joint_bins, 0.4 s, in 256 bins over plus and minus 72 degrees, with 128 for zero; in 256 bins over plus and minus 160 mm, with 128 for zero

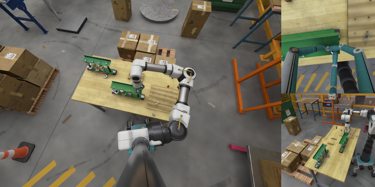R joints 87 32 -79 112 -89 100 47, 399 -34 186, 0 0 -100, -84 -54 0, 19, tips 0 -16 199, 10 4 196, 9 19 194. Torso joints 406. Base. Camera 42 -18 1045, 36 -4 -93, -13 -99 -1

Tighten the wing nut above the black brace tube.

128 129 128 129 128 128 148 11 128 120 132 138 134 134 119 133 134 128 128 128 128
